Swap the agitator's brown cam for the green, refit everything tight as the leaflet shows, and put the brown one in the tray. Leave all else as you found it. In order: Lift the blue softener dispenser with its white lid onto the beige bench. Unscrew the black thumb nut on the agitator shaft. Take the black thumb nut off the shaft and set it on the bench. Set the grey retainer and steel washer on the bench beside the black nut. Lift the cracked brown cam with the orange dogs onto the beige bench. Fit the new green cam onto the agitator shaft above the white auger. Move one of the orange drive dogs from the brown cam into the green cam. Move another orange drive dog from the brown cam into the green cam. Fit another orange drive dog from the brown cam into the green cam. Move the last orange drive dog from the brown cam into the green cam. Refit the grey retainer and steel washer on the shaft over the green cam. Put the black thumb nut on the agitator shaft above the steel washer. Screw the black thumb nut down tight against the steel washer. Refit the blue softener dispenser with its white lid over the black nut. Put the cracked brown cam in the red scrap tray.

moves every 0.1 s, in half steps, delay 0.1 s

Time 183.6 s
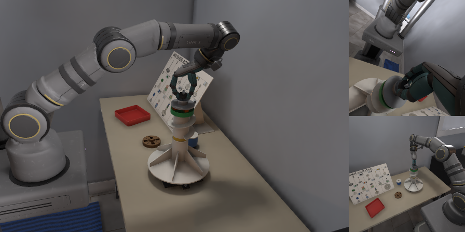C528 R512588451500600499402500522020t514522604i518554605m503556605e468545416

hold
hold
R498498501500544500500
R498498501500590500500
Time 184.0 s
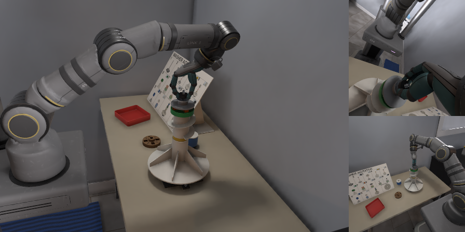C528 R512588451500600499402500522020t514522604i518555605m503556605e468546415

R498498501500630500500
R499498502502646499500t498512497i499496499m501495498
R499498502502652499500
R501498502502652499500i499495499
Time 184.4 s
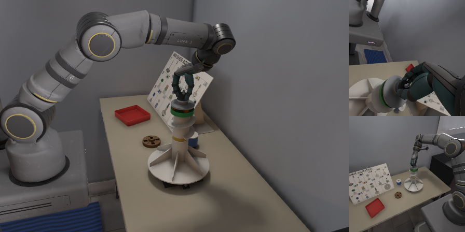C528 R512588451500600499433501575021t514522604i518555605m503556605e459534407

R502500501500652500500t500515495i499494498
R502500501500650500500t501517494i499492497m500493497
R504500501500644500500t501518494
R504498499502636499500
